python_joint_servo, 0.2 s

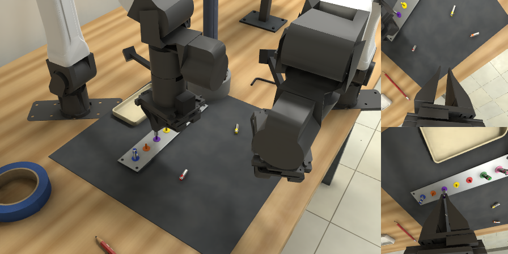R joints 54 -2 123 57 90 14, 177 -122 45, 1 1 -100, -65 76 0, 6. L joints 36 29 77 80 76 30, 298 49 98, -22 -15 -96, 7 98 -17, 18. Camera 728 -98 530, -74 6 -67, 7 100 1
right.servo_j([0.945, -0.034, 2.155, 1.003, 1.575, 0.237])
right.gripper.move(0.006)
left.servo_j([0.627, 0.500, 1.339, 1.393, 1.320, 0.529])
left.gripper.move(0.018)

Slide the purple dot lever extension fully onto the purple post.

right.servo_j([0.945, -0.027, 2.166, 0.985, 1.575, 0.237])
right.gripper.move(0.000)
